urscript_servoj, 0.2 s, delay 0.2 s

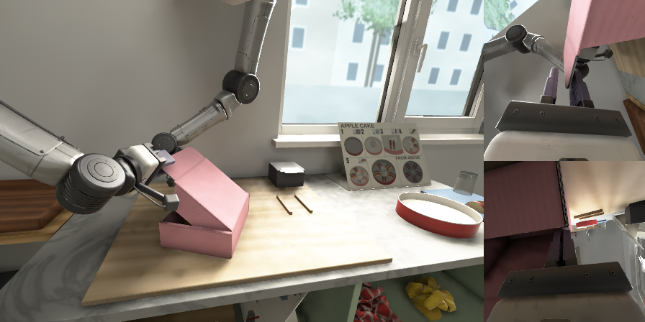R joints 13 4 -83 62 50 -101 -142, 85 -46 104, -69 -40 -61, 50 -86 0, 3. L joints 11 43 -120 91 56 61 7, 34 125 219, 41 -91 -9, 54 32 -78, 23. Torso joints 755. Base. Camera -425 363 378, 64 -71 -29, -74 -68 3
servoj([0.2227, 0.0778, -1.4473, 1.0841, 0.8714, -1.7587, -2.4722]) # right
rq_move(248) # right
servoj([0.1983, 0.7510, -2.0994, 1.5879, 0.9801, 1.0664, 0.1206]) # left
rq_move(193) # left
set_torso([0.755])
set_base([0.000, 0.000, 0.0000])

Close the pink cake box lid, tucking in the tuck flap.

servoj([0.2218, 0.0793, -1.4478, 1.0879, 0.8681, -1.7530, -2.4707]) # right
rq_move(246) # right
servoj([0.1983, 0.7512, -2.0975, 1.5923, 0.9823, 1.0620, 0.1181]) # left
rq_move(227) # left
set_base([0.000, 0.000, 0.0001])
